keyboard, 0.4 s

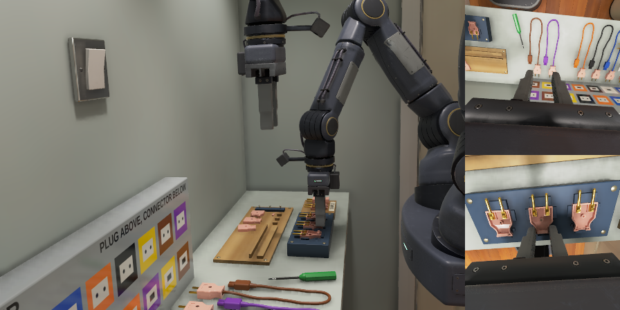R 191 366 1106, 0 100 0, 24 0 97, 22. L 56 91 796, 1 100 0, -25 0 -97, 30. Base. Camera 417, -1 18 98, 100 5 0

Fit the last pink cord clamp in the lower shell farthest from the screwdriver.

R> a13 r19 w23
